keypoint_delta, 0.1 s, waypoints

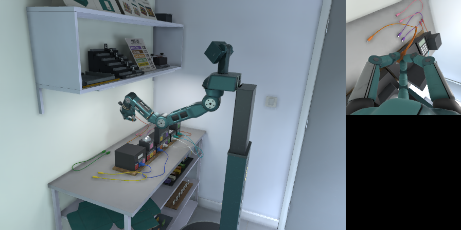R -272 586 1757, 24 73 64, 94 -33 2, 6, tips 0 -17 153, 8 4 149, -7 4 149. Base. Camera 1671, 1 30 95, 100 -4 0

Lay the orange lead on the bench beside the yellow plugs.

R508492469510476522498476522t500521489i486492489m515491488 B500500500
